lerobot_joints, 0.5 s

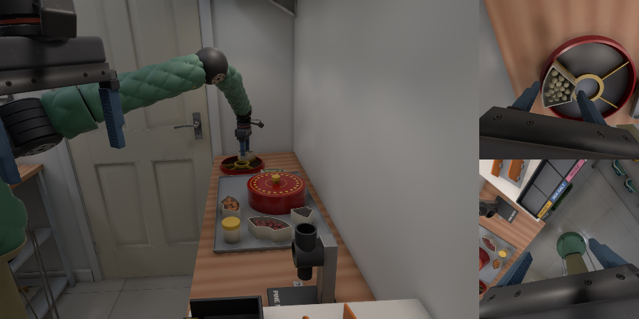R joints 113 23 -85 104 -66 97 -96, 637 80 1307, 0 0 -100, 0 -100 0, 110. L joints 119 57 107 70 57 59 -97, 158 1133 901, 0 0 -100, 30 -95 0, 72. Torso joints 688. Base. Camera 983 -77 1411, -54 76 -35, 82 56 -5
{"right_j1.pos": 113.0, "right_j2.pos": 22.5, "right_j3.pos": -85.4, "right_j4.pos": 104.2, "right_j5.pos": -66.2, "right_j6.pos": 97.1, "right_j7.pos": -95.9, "right_grip.pos": 100, "left_j1.pos": 118.7, "left_j2.pos": 57.0, "left_j3.pos": 107.0, "left_j4.pos": 69.6, "left_j5.pos": 57.5, "left_j6.pos": 59.3, "left_j7.pos": -97.5, "left_grip.pos": 65, "t1.pos": 688.0, "forward.pos": 0.0, "left.pos": 0.0, "turn_left.pos": 0.0}

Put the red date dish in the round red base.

{"right_j1.pos": 113.0, "right_j2.pos": 22.4, "right_j3.pos": -85.4, "right_j4.pos": 104.1, "right_j5.pos": -66.2, "right_j6.pos": 97.1, "right_j7.pos": -95.9, "right_grip.pos": 100, "left_j1.pos": 123.0, "left_j2.pos": 45.4, "left_j3.pos": 103.6, "left_j4.pos": 82.8, "left_j5.pos": 58.7, "left_j6.pos": 58.6, "left_j7.pos": -99.6, "left_grip.pos": 65, "t1.pos": 687.9, "forward.pos": 0.0, "left.pos": 0.0, "turn_left.pos": 0.0}
